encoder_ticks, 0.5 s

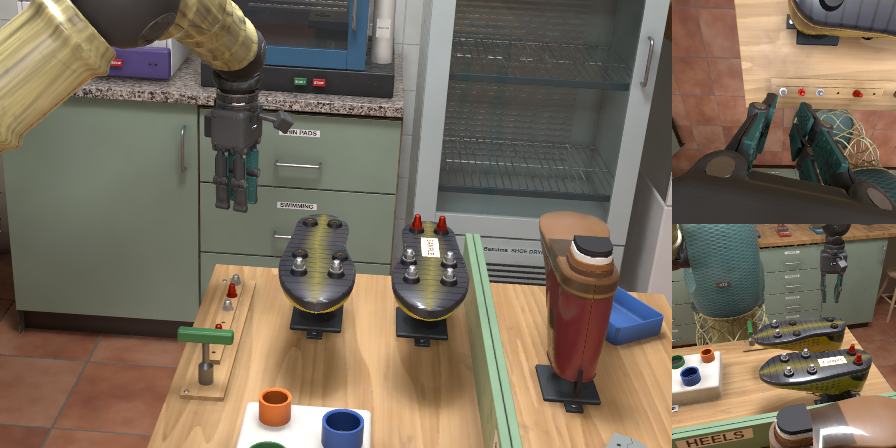R joints 133 -12 70 91 -45 -67 102, 509 367 174, 0 0 -100, -28 -96 0, 28. Torso joints 474. Camera 686 -1071 763, -1 92 -40, 100 3 5
3556,1913,2845,3087,1538,1290,3208,28,474

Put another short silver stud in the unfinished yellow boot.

3481,1891,2812,3116,1452,1354,3088,28,474
